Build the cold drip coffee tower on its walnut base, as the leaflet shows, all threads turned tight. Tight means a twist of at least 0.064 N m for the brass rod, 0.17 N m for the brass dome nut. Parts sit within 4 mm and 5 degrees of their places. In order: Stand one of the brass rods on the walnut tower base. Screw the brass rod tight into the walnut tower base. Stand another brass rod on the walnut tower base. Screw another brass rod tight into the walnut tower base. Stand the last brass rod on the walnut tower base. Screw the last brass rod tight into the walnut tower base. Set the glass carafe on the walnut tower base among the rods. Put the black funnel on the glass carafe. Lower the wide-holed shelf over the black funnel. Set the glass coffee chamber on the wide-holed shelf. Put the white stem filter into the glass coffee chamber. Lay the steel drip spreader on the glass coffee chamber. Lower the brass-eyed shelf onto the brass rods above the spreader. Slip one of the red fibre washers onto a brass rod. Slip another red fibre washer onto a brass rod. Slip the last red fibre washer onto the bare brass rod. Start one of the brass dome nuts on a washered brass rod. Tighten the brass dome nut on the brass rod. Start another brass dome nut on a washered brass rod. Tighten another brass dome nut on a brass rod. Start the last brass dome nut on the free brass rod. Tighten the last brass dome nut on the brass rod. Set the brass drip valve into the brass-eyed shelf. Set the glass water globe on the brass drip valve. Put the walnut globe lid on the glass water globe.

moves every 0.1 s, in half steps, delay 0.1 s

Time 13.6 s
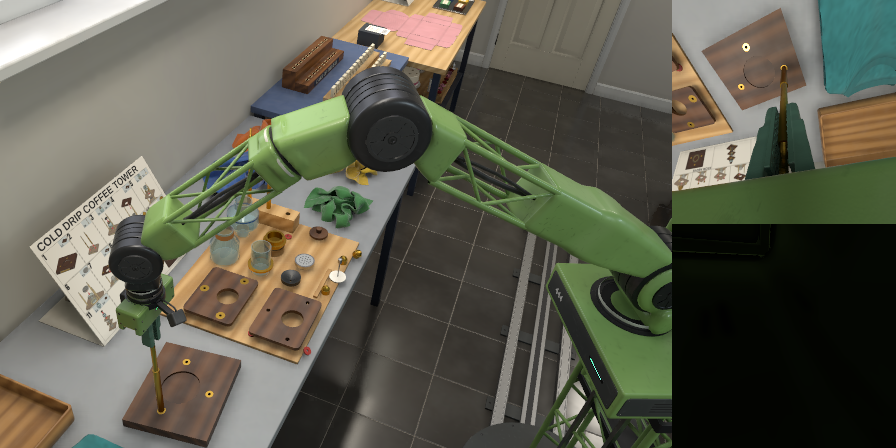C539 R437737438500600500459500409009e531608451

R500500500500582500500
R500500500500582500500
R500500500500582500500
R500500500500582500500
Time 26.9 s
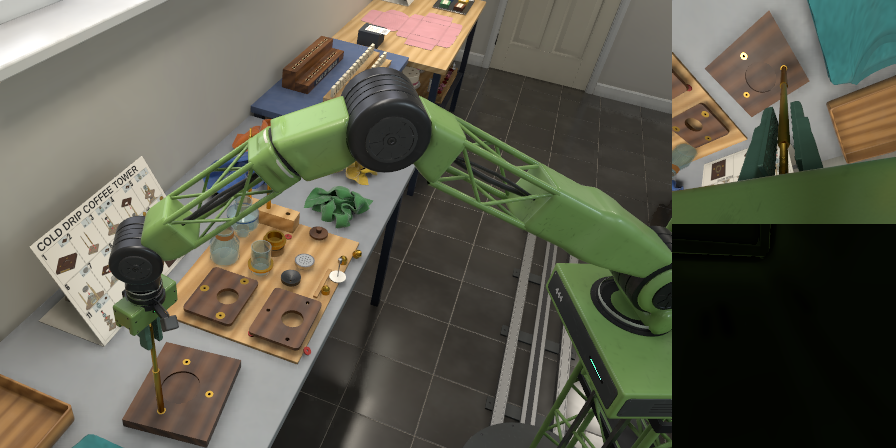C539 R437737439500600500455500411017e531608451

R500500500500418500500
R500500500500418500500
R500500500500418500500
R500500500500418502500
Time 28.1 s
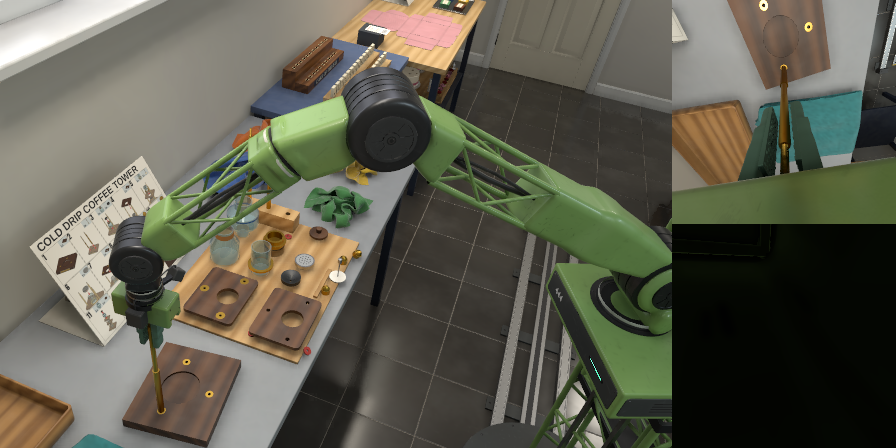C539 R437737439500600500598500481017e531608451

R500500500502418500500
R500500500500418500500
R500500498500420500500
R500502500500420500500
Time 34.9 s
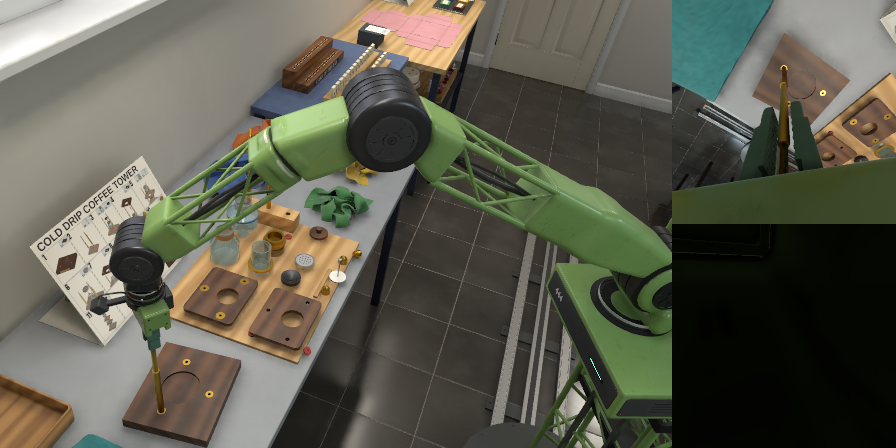C539 R437737438500600500438500578017e531608451

R500500500500418500500
R500500500500420500500
R500500500500420500500
R500500500500418500500
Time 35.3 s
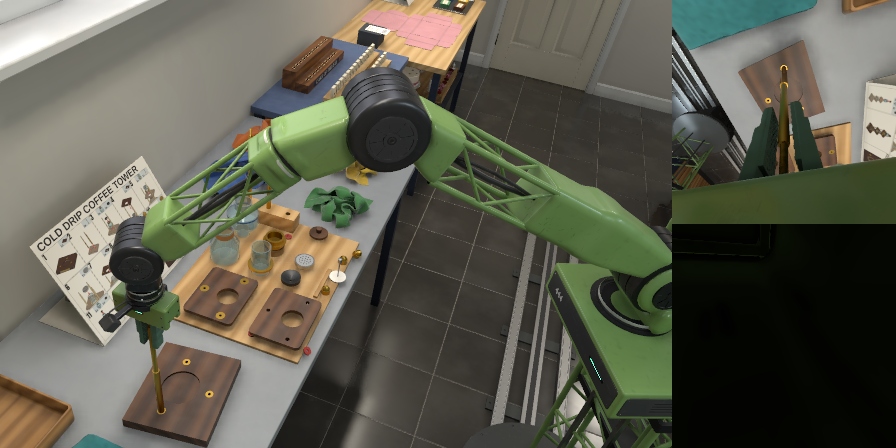C539 R437737438500600500406500535017e531608451

R500500500500418500500
R500500500500418500500
R500500500500418500500
R500500500500420500500
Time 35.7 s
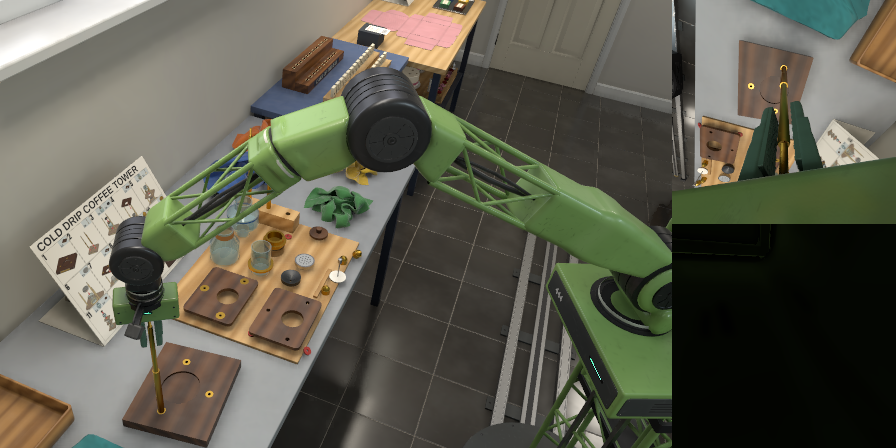C539 R437737439500600500406500467017e531608451

R500500500500420500500
R500500500500418500500
R500500500500418500500
R500500500500420500500
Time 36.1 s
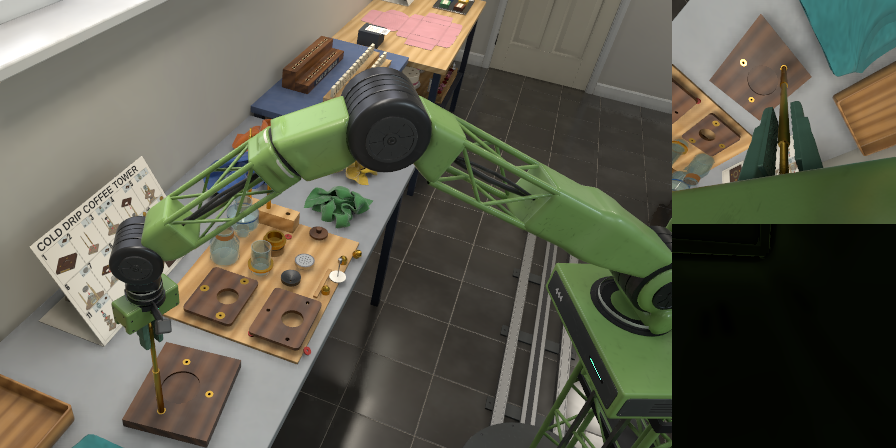C539 R437737439500600500442500418017e531608451

R500502500500420500500
R500502500500418500500
R500500500500418500500
R500498500500418500500
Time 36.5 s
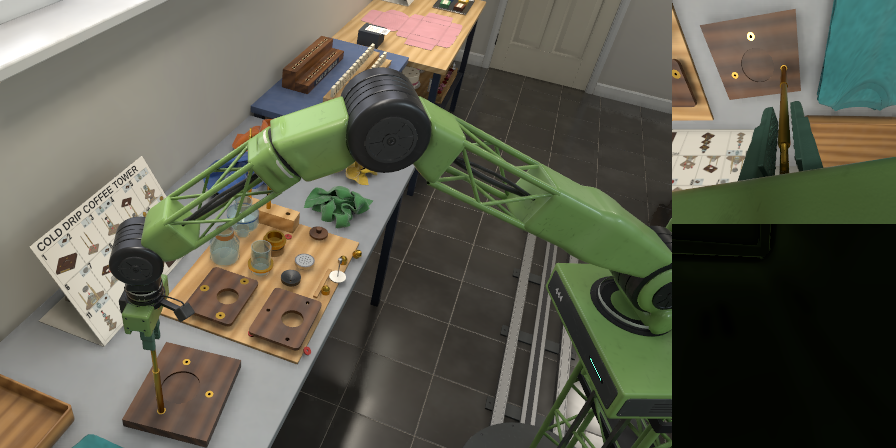C539 R437738439500600500500500400017e531608451

R500500500500418500500
R500500500500420500500
R500500500500420500500
R500500500500418500500
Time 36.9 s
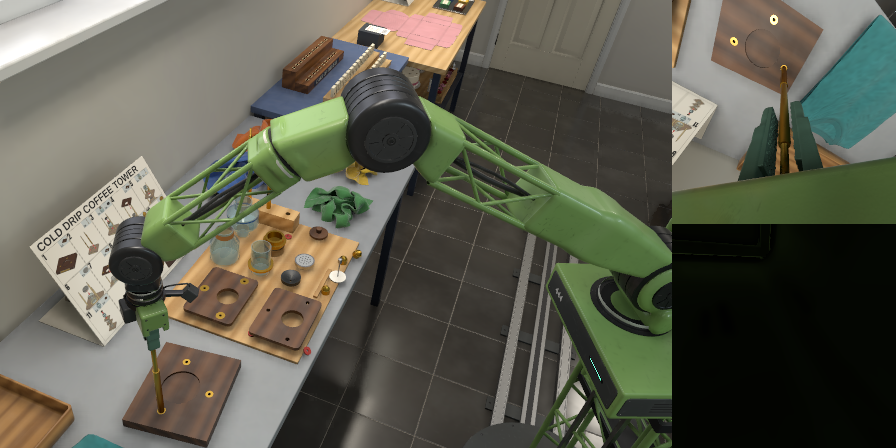C539 R437738439500600500557500418017e531608451

R500500500500418500500
R500500500500420500500
R500500500500420502500
R500500500500418502500
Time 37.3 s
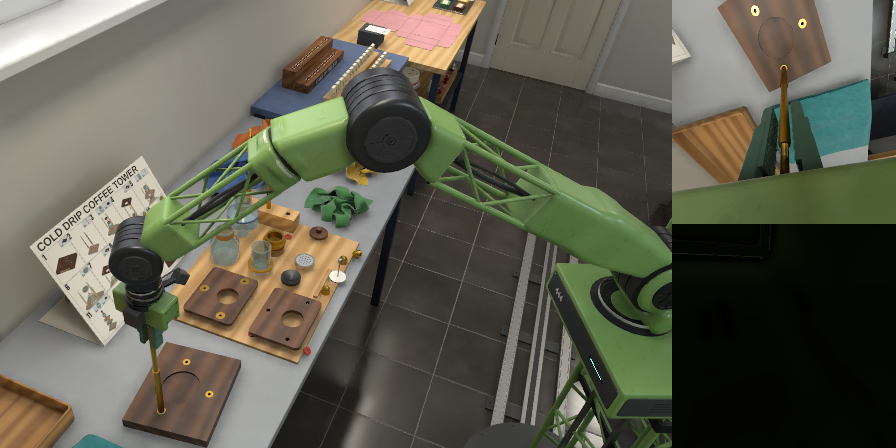C539 R437738439500600500594500466017e531608451

R500500500500418500500
R500500500500418500500
R500500500500418500500
R500500500500420500500
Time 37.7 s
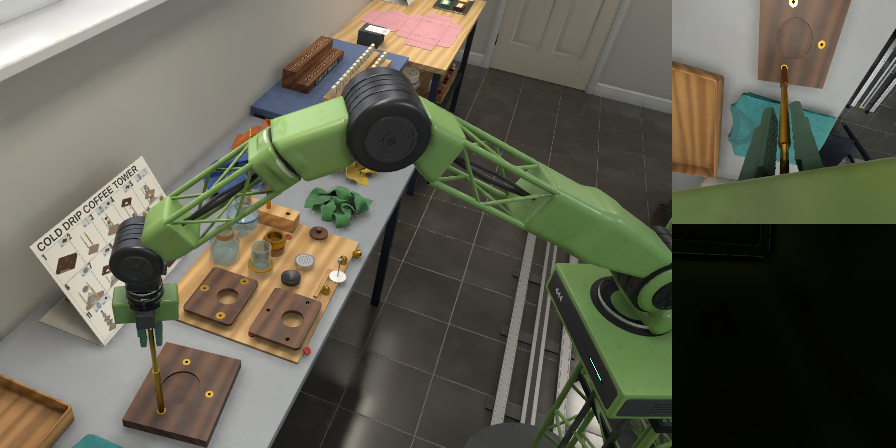C539 R437738439500600500596500527017e531608451

R500500500500420500500
R500502500500418500500
R500500500500418500500
R500500500500418500500
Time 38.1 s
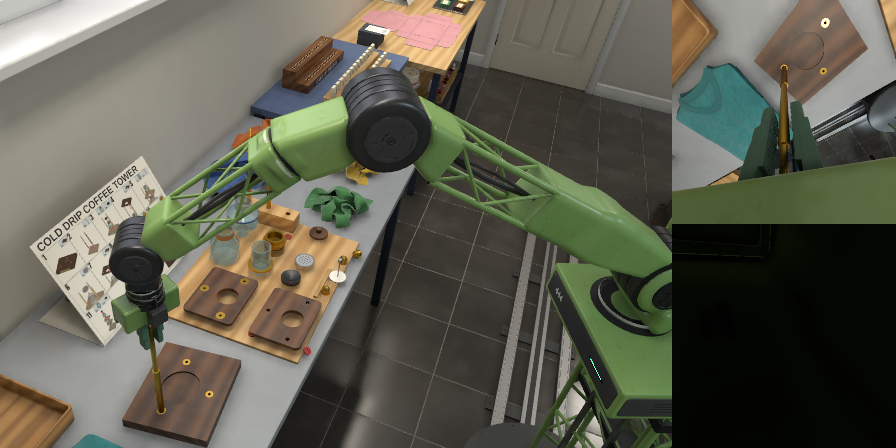C539 R437738439500600500563500578017e531608451

R500500500500420502500
R500500500500426502500
R500500500500452500500
hold
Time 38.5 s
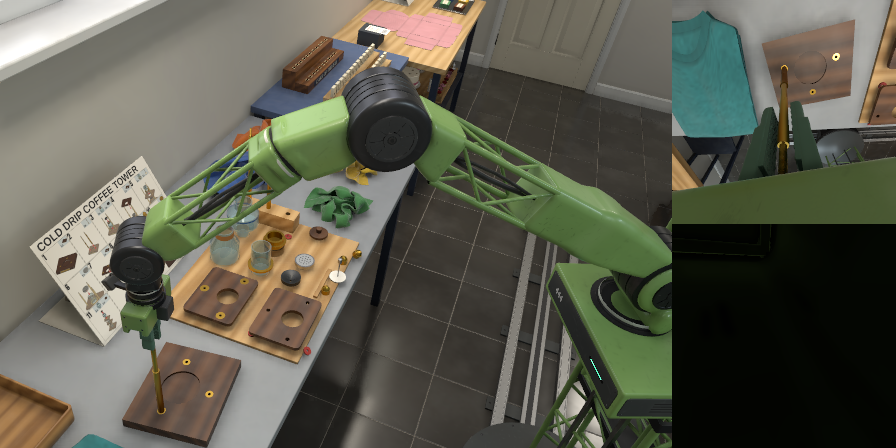C539 R437738439500600500512500599017e531608451

hold
R500498500500500500483
hold
hold
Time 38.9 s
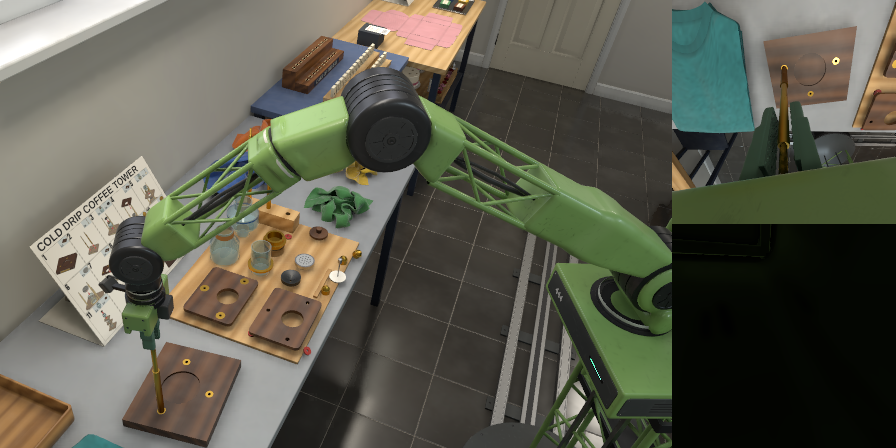C539 R437738439500600500508500600012e531608451

hold
R500500500500506500500
R500500500500534500500
R500500500500566500500
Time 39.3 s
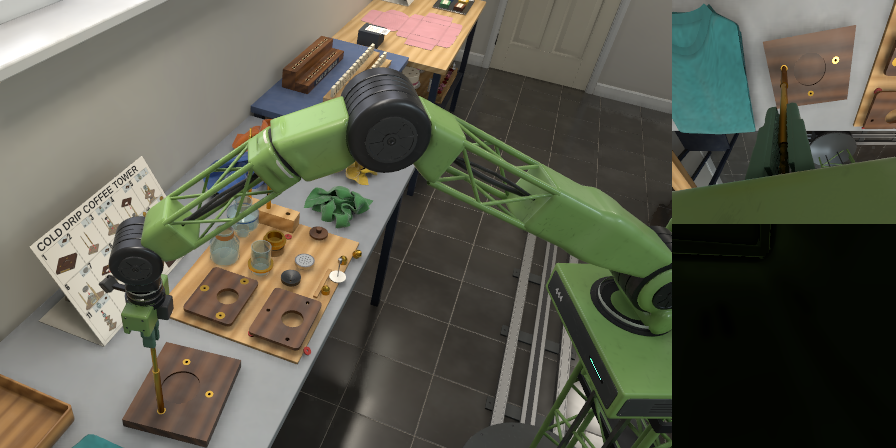C539 R437738438500600500513500599009e531608451

R500500500500580500500
R500500500500580500500
R500500500500580500500
R500500500500582500500
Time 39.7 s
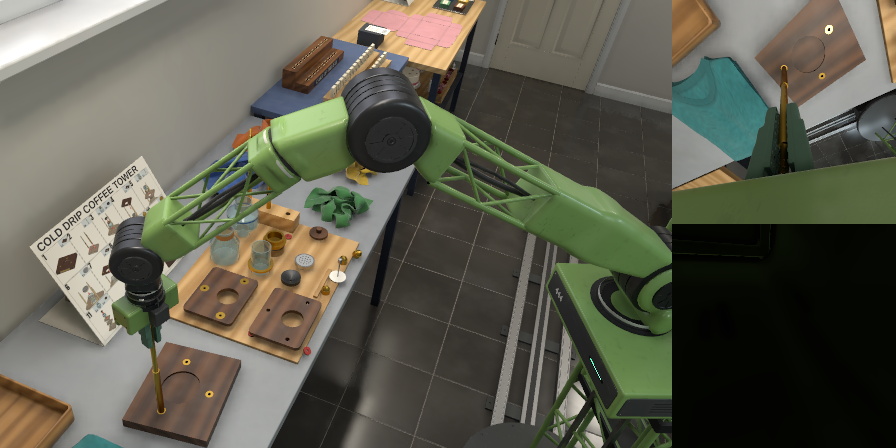C539 R437738439500600500560500580009e531608451

R500500500500582500500
R500500500500582500500
R500500500500582500500
R500500500500580500500
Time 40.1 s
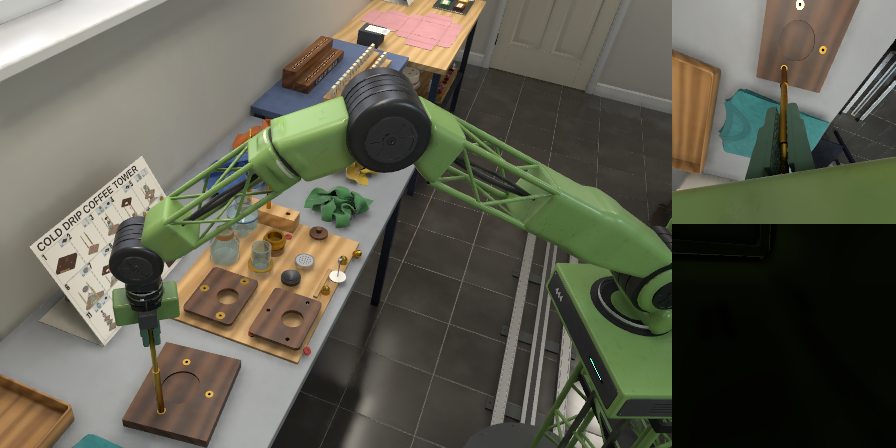C539 R437738439500600500595500530009e531608451

R500500500500580500500
R500500500500582500500
R500500500500582500500
R500500500500582500500
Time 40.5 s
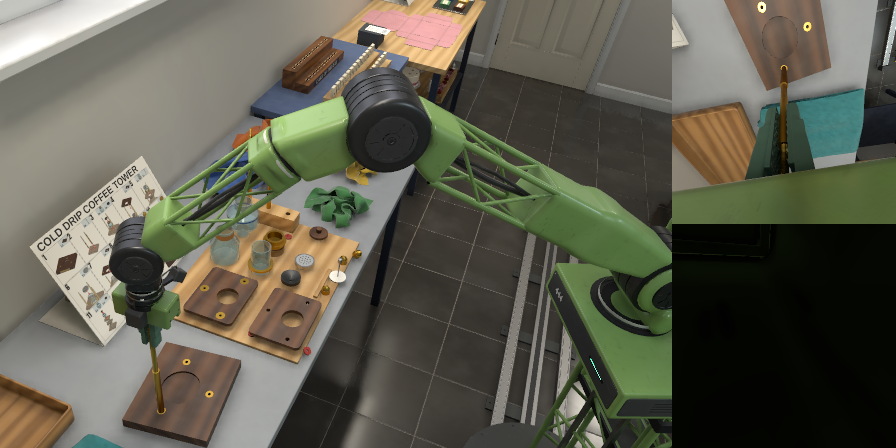C539 R437738439500600500593500462009e531608451

R500500500500582500500
R500500500500580500500
R500500500500580500500
R498500500500582500500
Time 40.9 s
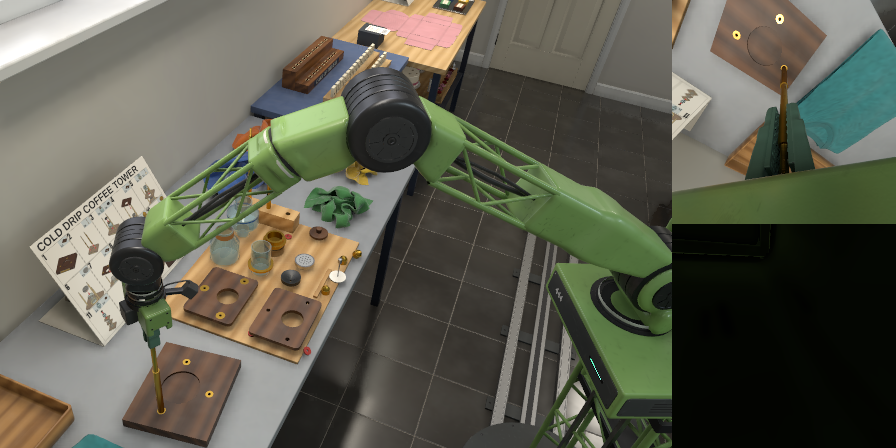C539 R437738439500600500560500420009e531608451

R498500500500582500500
R500500500500582500500
R500500500500582500500
R498500500500580500500
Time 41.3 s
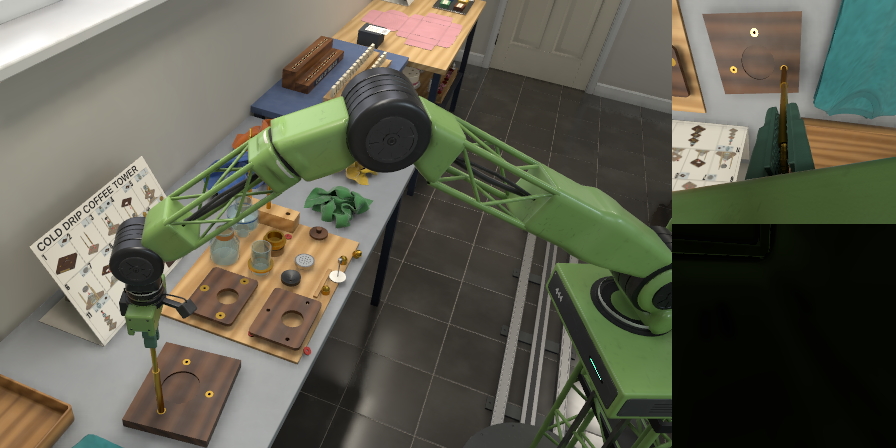C539 R437738439500600500503500400009e531608451

R498500500500580500500
R500500500500582500500
R500500500500582500500
R500500500500582500500
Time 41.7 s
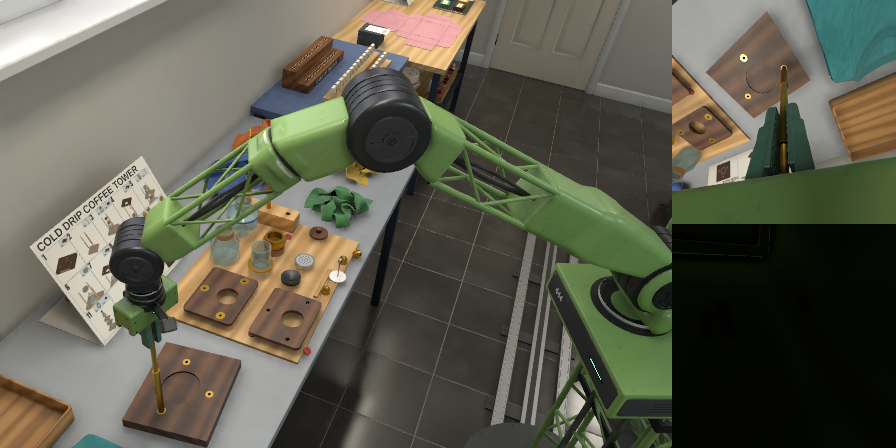C539 R437738438500600500445500417009e531608451

R500500500500582500500
R500500500500580500500
R500500500500580500500
R500500500500582500500
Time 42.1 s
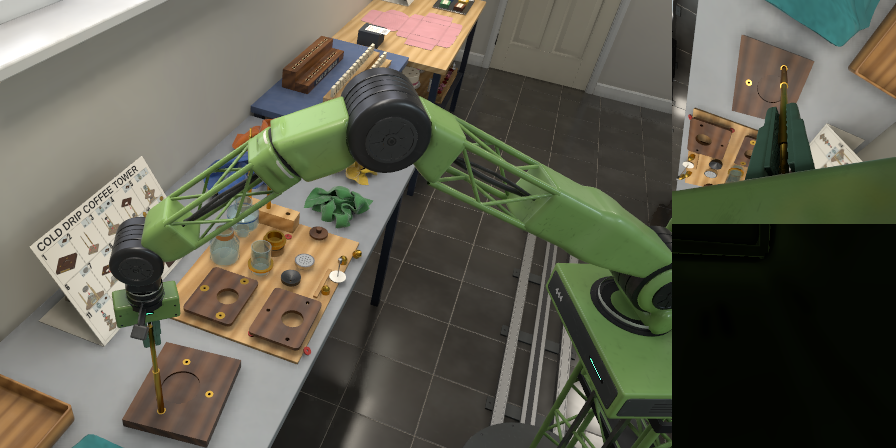C539 R437738438500600500407500464009e531608451

R500500502500582500500
R500500502500582500500
R500500500500582500500
R500500500500580500500
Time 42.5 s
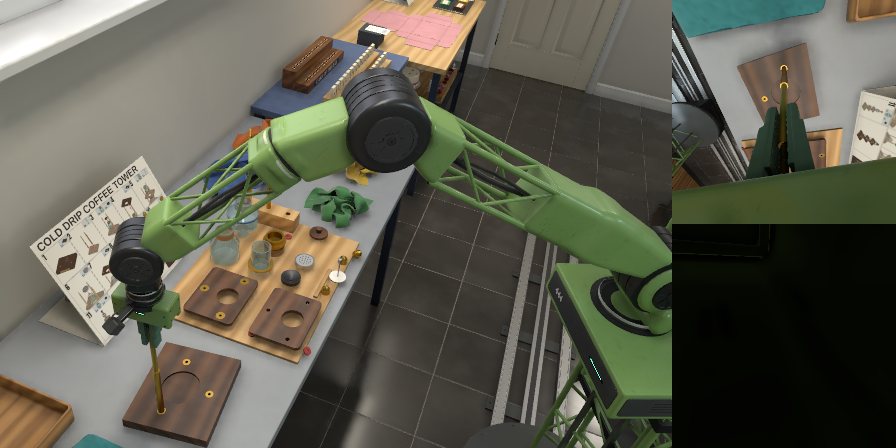C539 R437738438500600500405500532009e531608451

R500500500500580500500
R500500500500582500500
R500500500500582500500
R500500500500576500500
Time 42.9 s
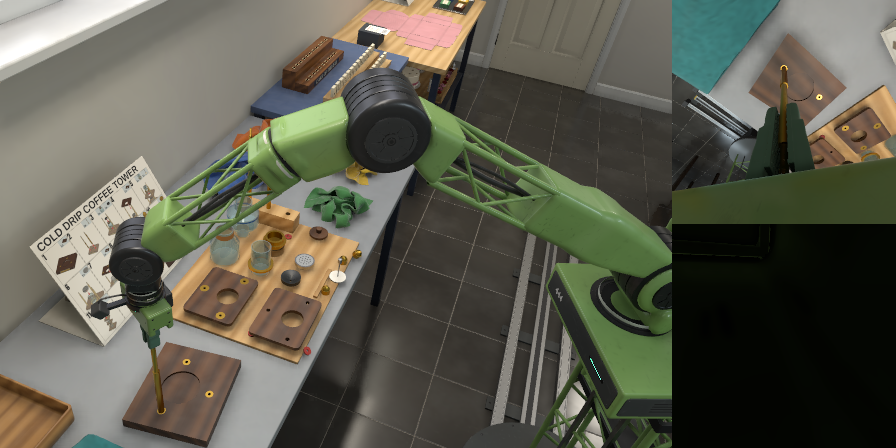C539 R437738438500600500441500581009e531608451

R500500500500546500500
R500500500500516500500
hold
hold
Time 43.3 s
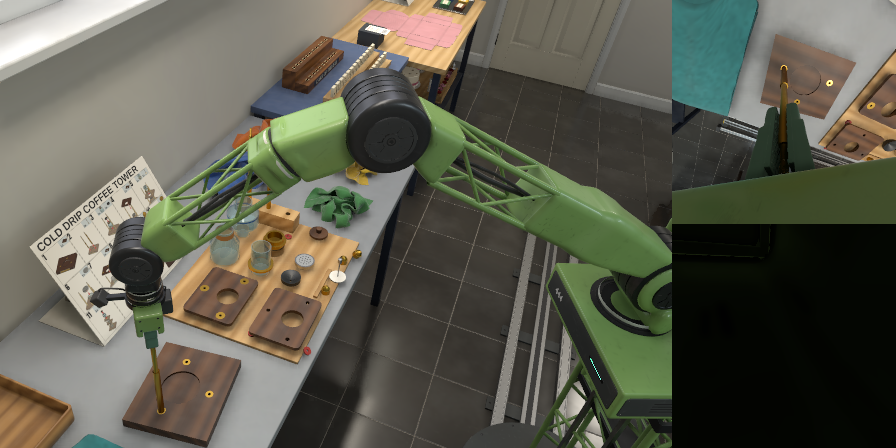C539 R437738438500600500466500594009e531608451

R500500500500500500510
R500500500500500500508
hold
hold
R500500500500494500500
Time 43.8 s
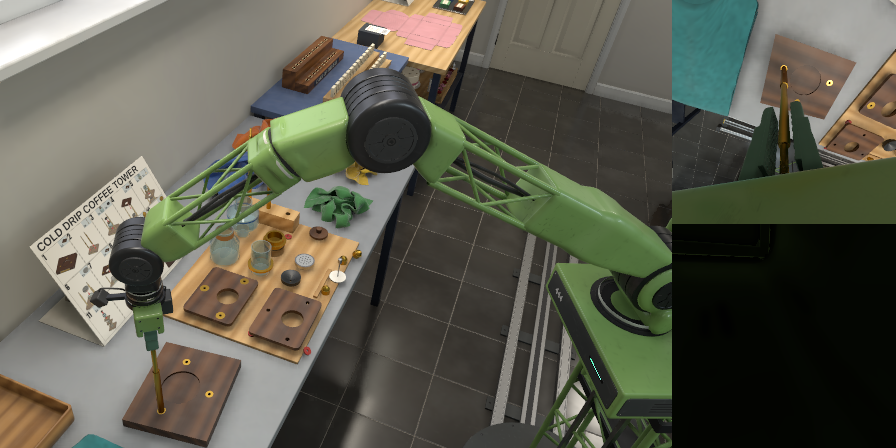C539 R437738438500600500466500594017e531608451

R500500500500466500500
R500500500500436500500
R500500500500420500500
R500500500500418500500
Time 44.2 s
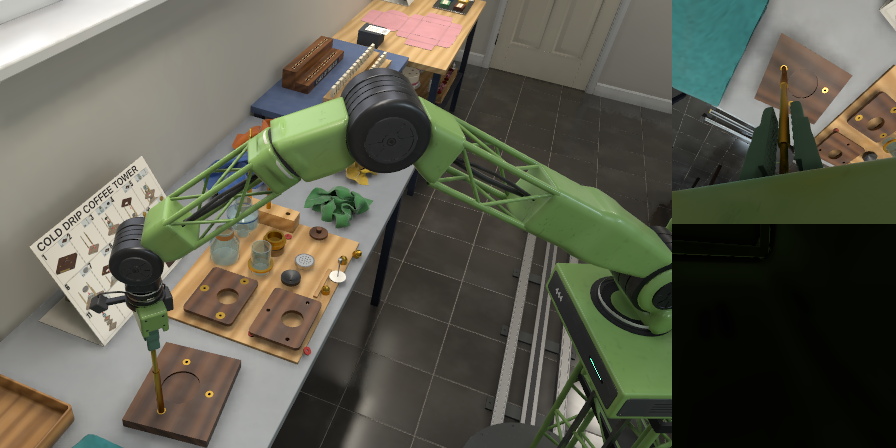C539 R437738438500600500444500583017e531608451

R500500500500418500500
R500500500500418500500
R500500500500418500500
R500500500500418500500
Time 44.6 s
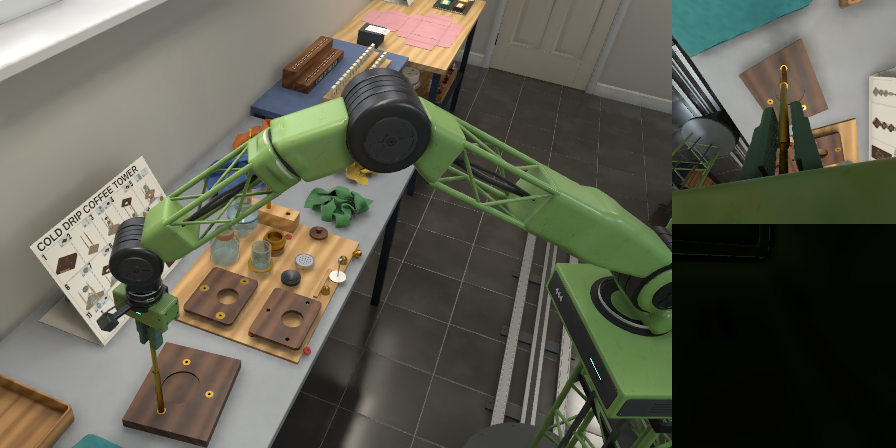C539 R437738438500600500406500534017e531608451

R500500500500418500500
R500500500500418500500
R500500500500420500500
R500500500500420500500
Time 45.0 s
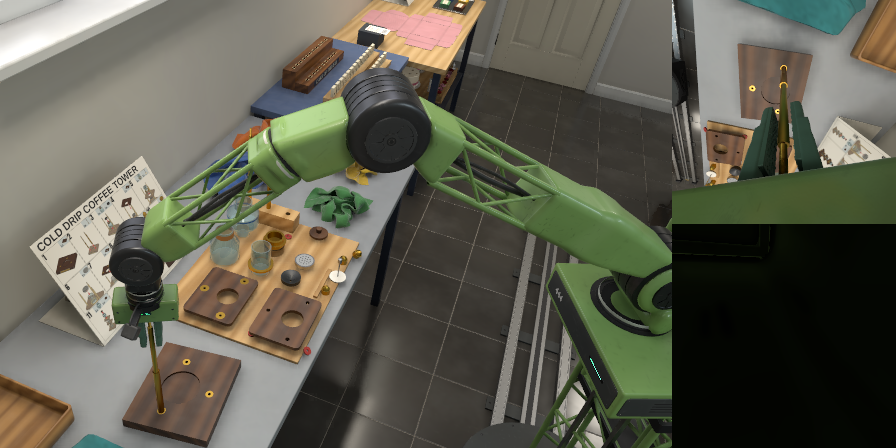C539 R437738438500600500404500473017e531608451

R500500500500418500500
R500500500500418500500
R500500500500418500500
R500500500500418500500
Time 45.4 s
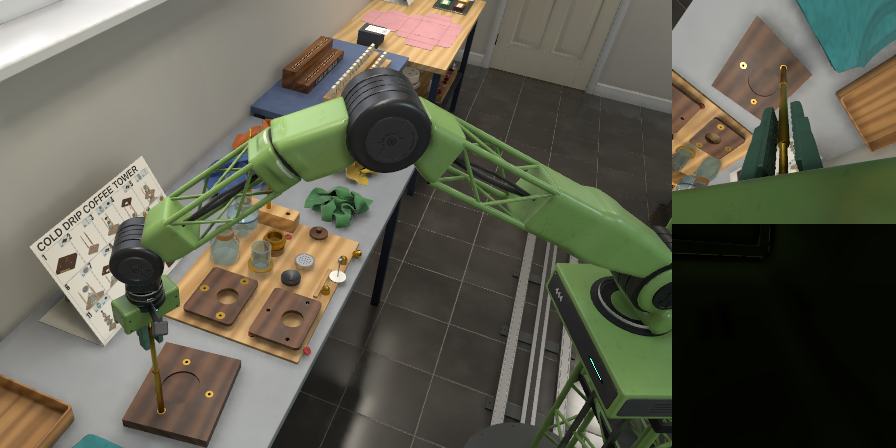C539 R437738438500600500437500423017e531608451

R500500500500418500500
R500500500500424500500
R500500500500454500500
R500500500500484500500
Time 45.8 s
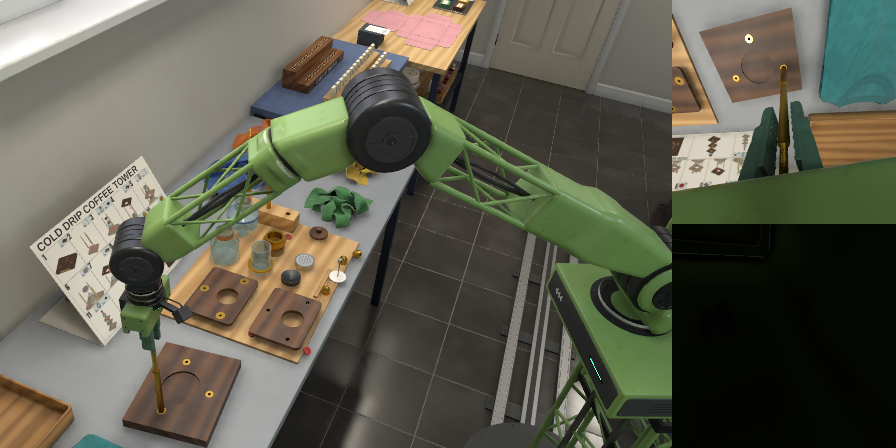C539 R437738438500600500485500401017e531608451

hold
R500500500500500500483
hold
hold
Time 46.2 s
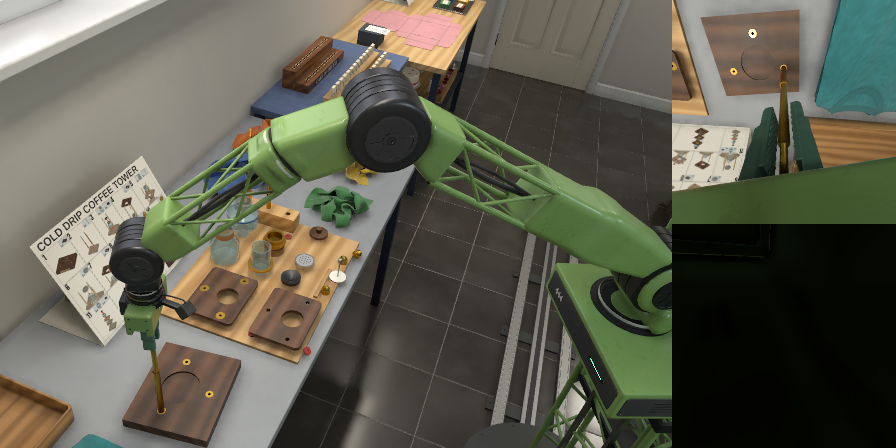C539 R437738438500600500499500400016e531608451

hold
R500500500500506500500
R500500500500534500500
R500500500500566500500
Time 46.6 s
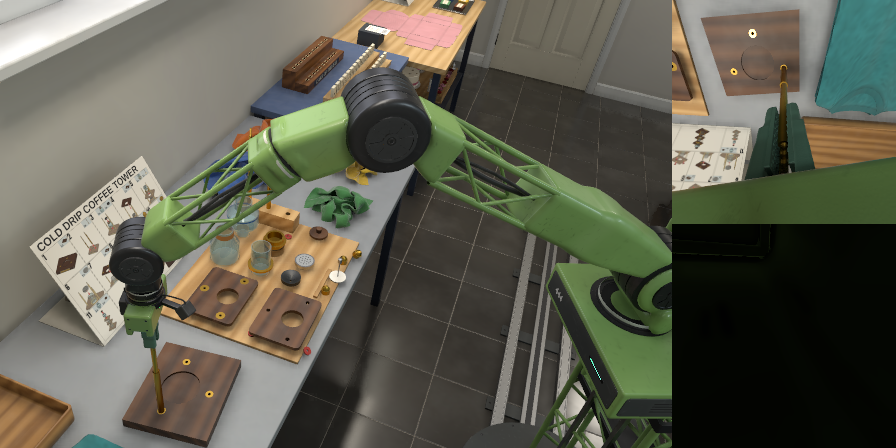C539 R437738438500600500497500400009e531608451

R500500500500580500500
R500500500500582500500
R500500500500580500500
R500500500500580500500
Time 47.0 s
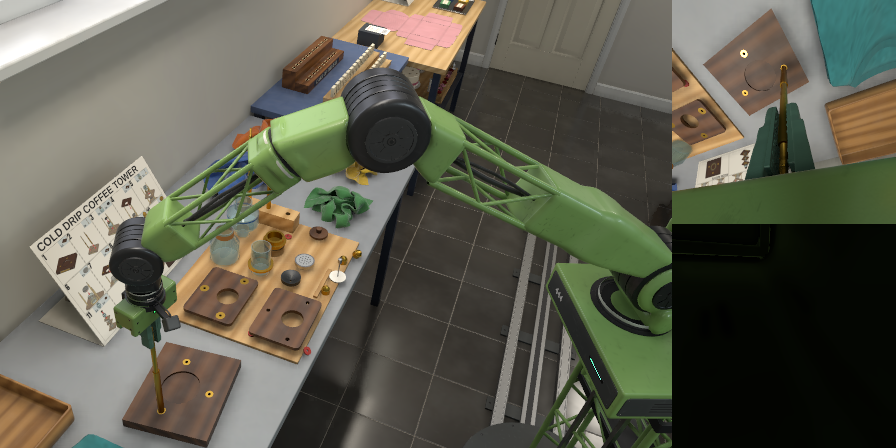C539 R437738439500600500446500416009e531608451

R500500500500582500500
R500500500500582500500
R500500500500582500500
R500500500500582500500
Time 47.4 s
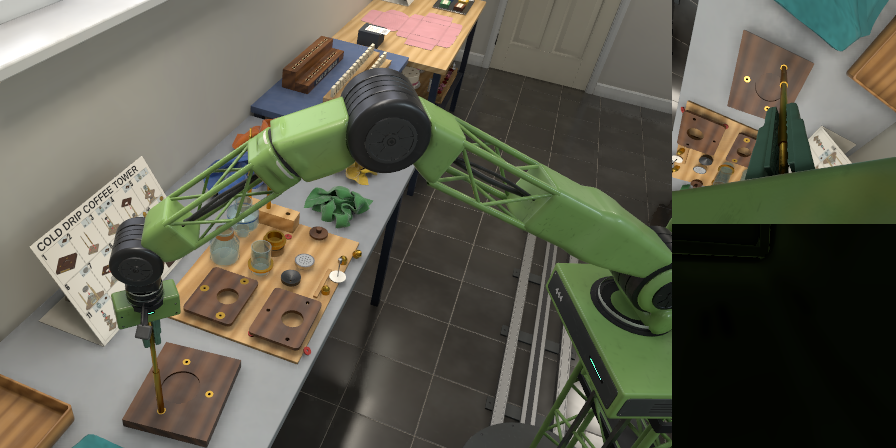C539 R437738439500600500407500463009e531608451

R500500500500582500500
R500500500500582500500
R500500500500582500500
R500500500500582500500
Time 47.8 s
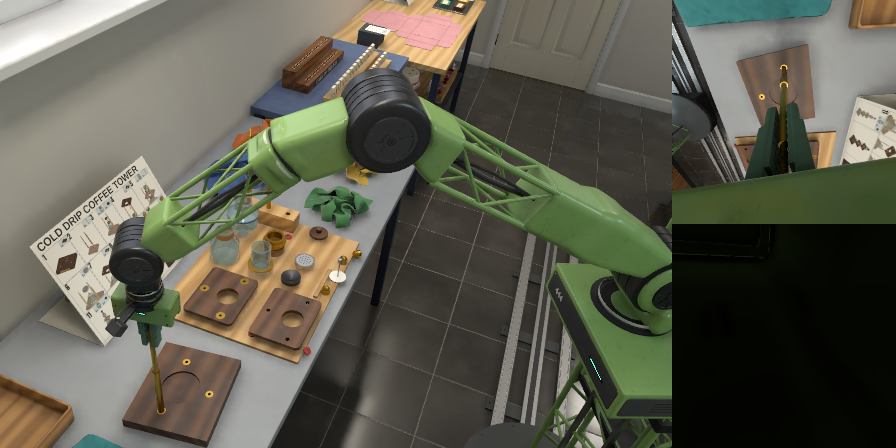C539 R437738439500600500403500523009e531608451

R500500500500582500500
R500500500500582500500
R500500500500584500500
R500500500500578500500
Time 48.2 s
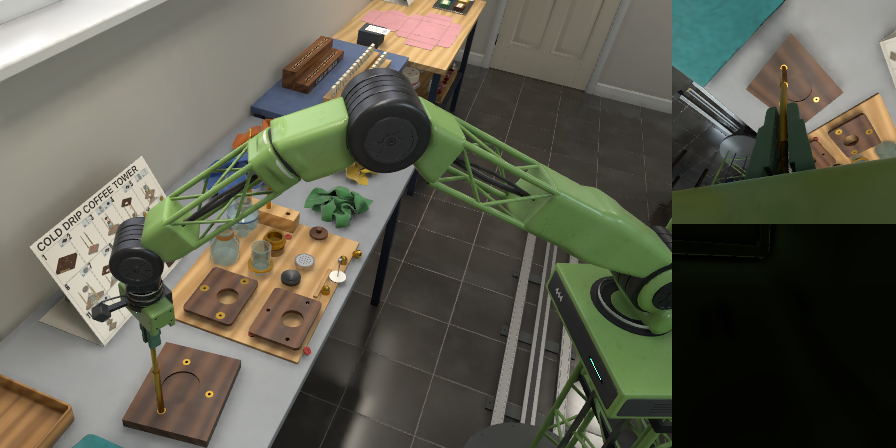C539 R437738439500600500428500570010e531608451

R500500500500548500500
hold
hold
hold
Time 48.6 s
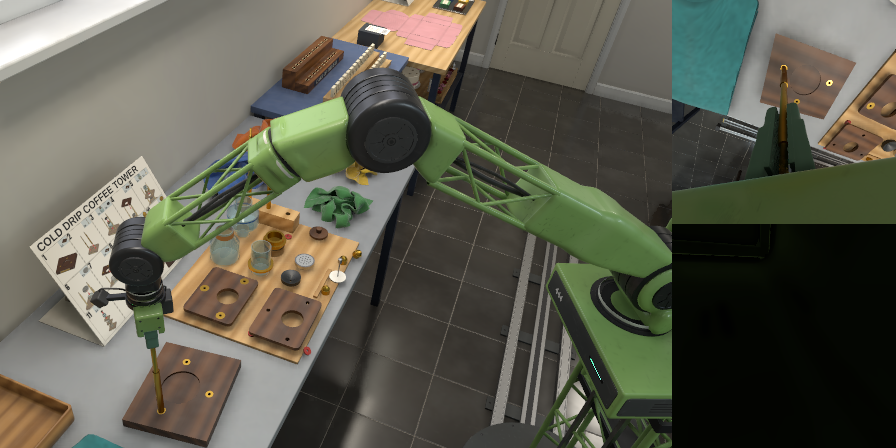C539 R437738439500600500465500594009e531608451

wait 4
R500500502500502500513
hold
hold
hold
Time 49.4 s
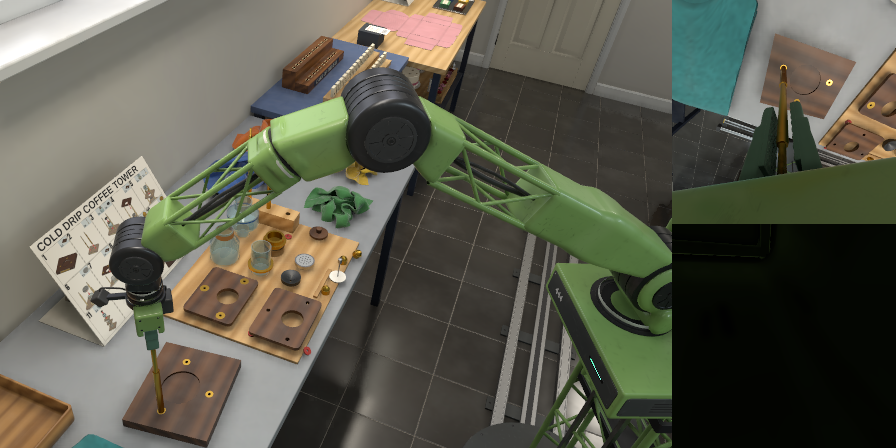C539 R437738439500600500466500594022e531608451

hold
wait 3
R500484500
R500466500
R500436500
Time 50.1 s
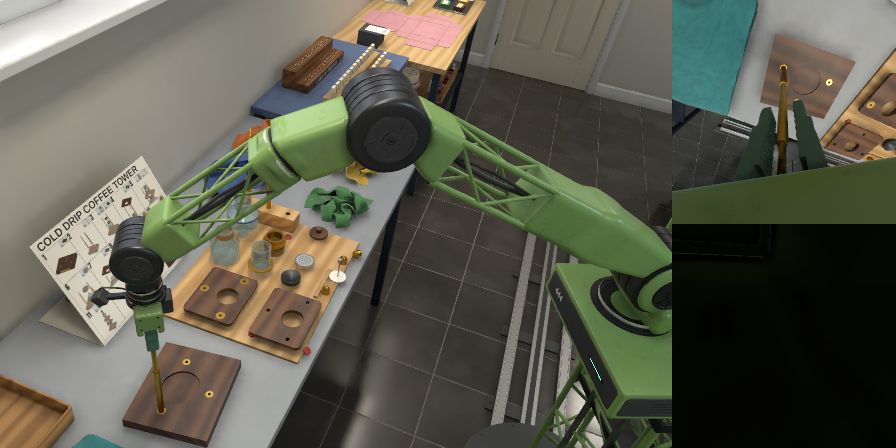C539 R437737439500600500466500594022e532608451

R500418500500498500500
R501414510500490500500
R502428524500480500500
R504452550500460500500
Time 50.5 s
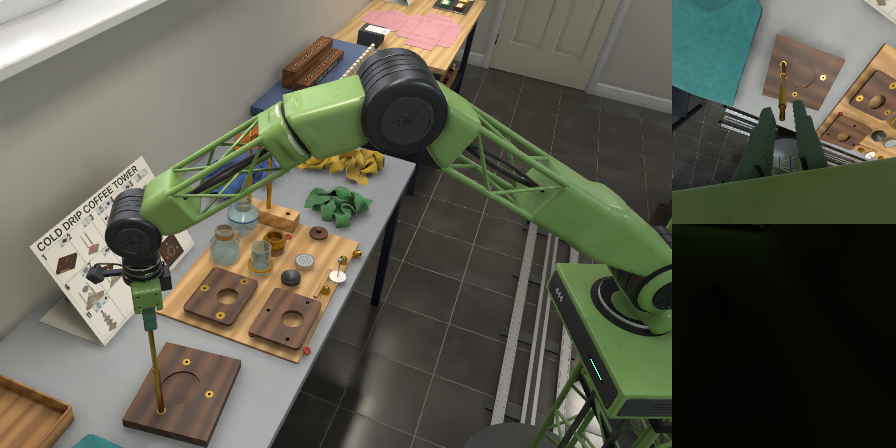C539 R437723439500600500465500594022e536599452

R509472573500440500504
R508488585500432500500
R508498585500432500500
R508502585500430500500
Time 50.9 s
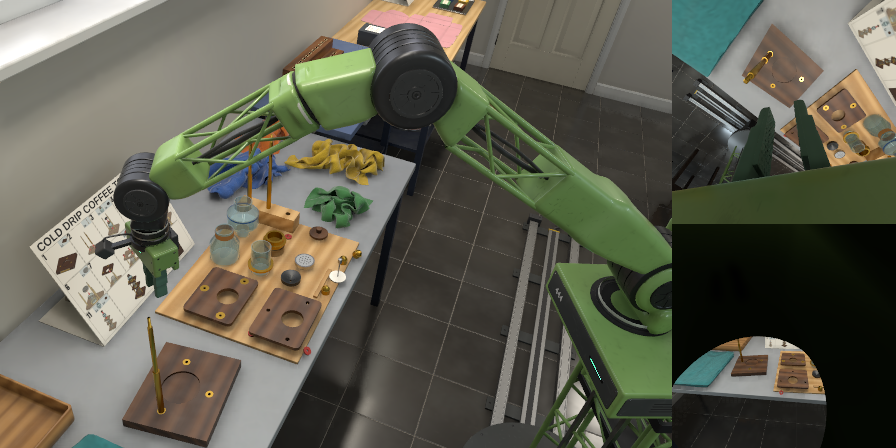C539 R438713454500600500430500572026e539593461

R508502585500430500500
R510502585500430500500
R510502585502430500500
R510500585502430500500
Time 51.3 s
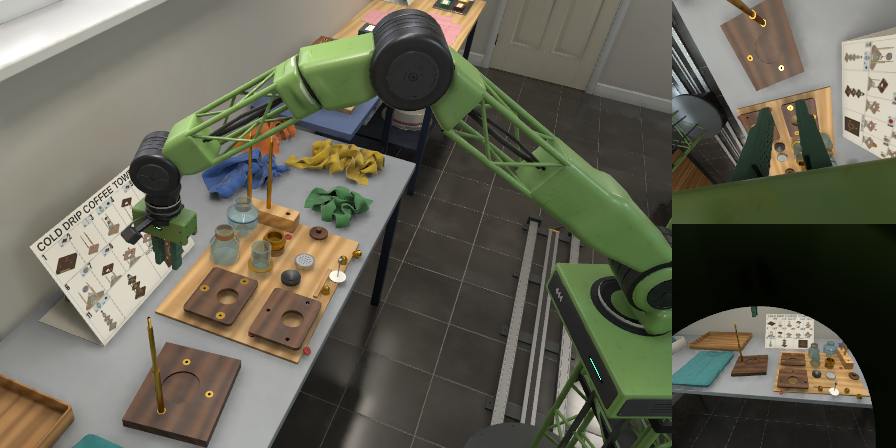C539 R440714472500600500404500527026e540591472

R508502585500432500500
R506504585500432498500
R508502585500430500500
R508500583500430500500
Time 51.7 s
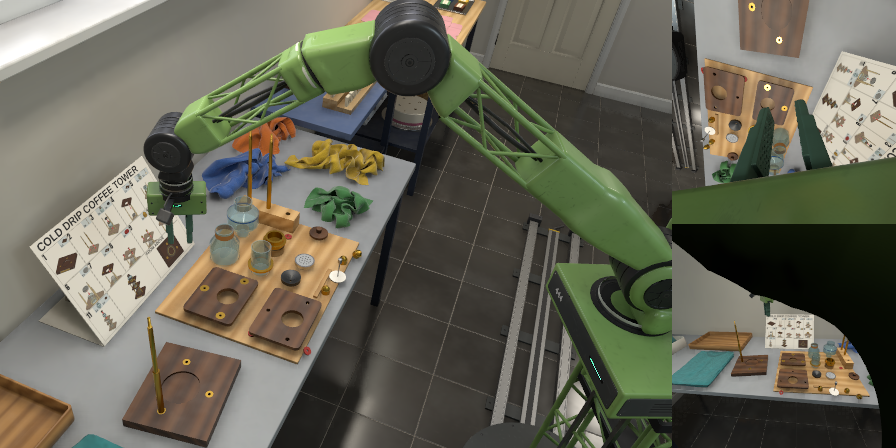C539 R442714491500600500403500475026e541591482

R510500585502430500500
R508504585502430500500
R508502585500430500500
R508500583500432500500
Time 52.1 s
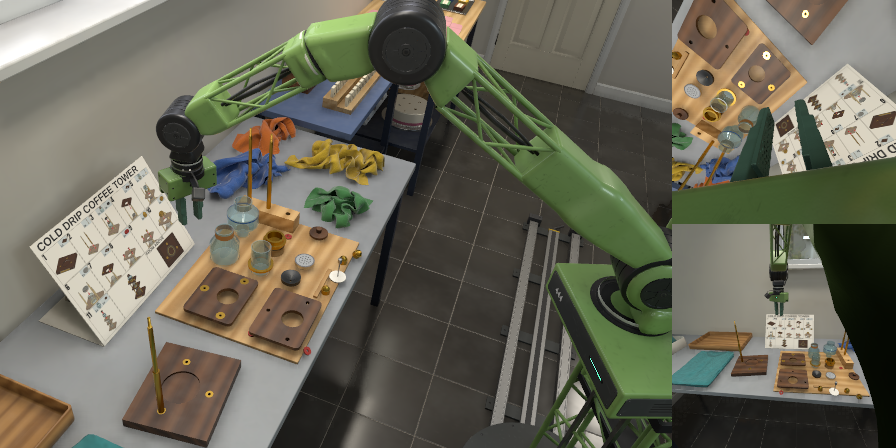C539 R444715509500600500429500430026e542592493

R508502581500434500500
R507502563500448500500
R505502542500464500500
R503500518502482500500
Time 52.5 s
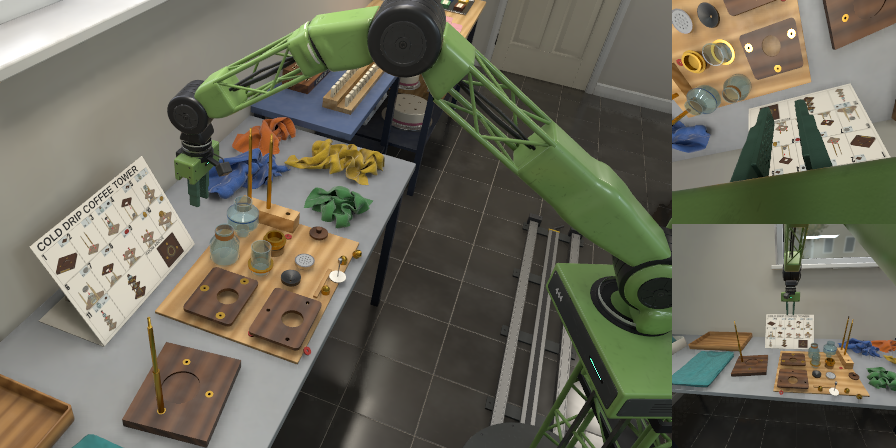C539 R445715526500600500468500405026e543593503

R502500506
hold
hold
hold
B498495500
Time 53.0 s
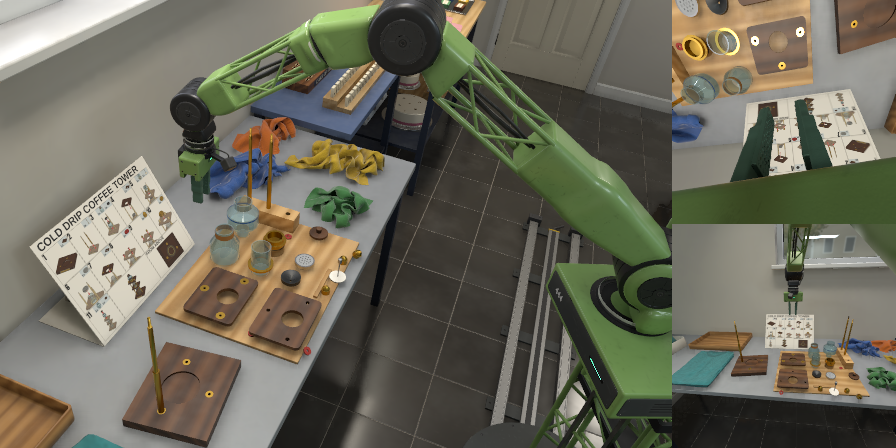C539 R446715528500600500476500403026e543593505

B494487500
B489477500
B485468500
B481459500
